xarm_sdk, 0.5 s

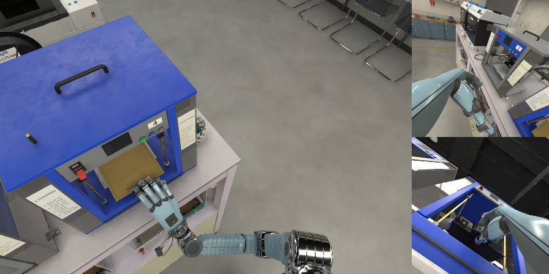R 500 -309 39, 76 -63 -15, 14 -7 99, 0, tips 15 81 126, 25 97 126, 6 97 126, -12 96 120, -28 98 106. L 473 61 264, 15 -78 -61, -81 -45 38, 108, tips 16 -23 126, 25 -155 127, 7 -155 127, -11 -156 122, -28 -156 103. Camera 271 -53 840, 7 -51 -86, -99 -17 2
right.set_servo_cartesian([499.8, -309.2, 39.5, 98.9, 1.8, 50.8])
right.set_gripper_position(2)
right.move_thumb(14.8, 80.6, 125.8)
right.move_index(24.6, 97.2, 125.5)
right.move_middle(6.1, 97.4, 126.3)
right.move_ring(-12.1, 96.1, 120.5)
right.move_little(-27.5, 97.5, 106.4)
left.set_servo_cartesian([473.0, 61.4, 263.9, 148.1, -44.5, -37.3])
left.set_gripper_position(850)
left.move_thumb(16.1, -22.9, 126.3)
left.move_index(24.9, -155.2, 127.3)
left.move_middle(6.5, -155.1, 127.3)
left.move_ring(-11.4, -155.9, 122.4)
left.move_little(-28.0, -155.7, 103.1)

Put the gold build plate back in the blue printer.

right.set_servo_cartesian([533.4, -338.0, 40.1, 109.1, 0.3, 50.8])
right.set_gripper_position(0)
right.move_thumb(16.2, 95.8, 119.1)
right.move_index(22.6, 85.2, 120.3)
right.move_middle(6.5, 92.8, 124.9)
right.move_ring(-11.1, 93.1, 120.4)
right.move_little(-27.1, 98.2, 106.3)
left.set_servo_cartesian([473.2, 61.2, 264.0, 148.1, -44.4, -37.4])
